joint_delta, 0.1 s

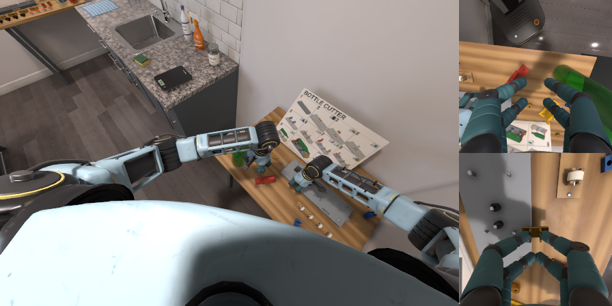R joints 35 49 -78 87 53 -59 -100, 388 -264 58, 0 0 -100, -82 57 0, 14, tips 19 -15 130, 19 15 131, -19 6 127, -19 -7 128. L joints 41 7 -71 88 -140 96 130, 383 -40 199, 1 1 -100, 51 86 1, 26, tips 18 21 131, 19 -21 131, -19 -21 131, -19 20 131. Torso joints 944. Base. Camera 115 12 803, 43 10 -90, 22 -98 0

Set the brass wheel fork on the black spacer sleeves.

R486500552463520489679486t500509497i500486494m500495498r500504498 Lt500500500i500500500m500499500r500500500 B500500500
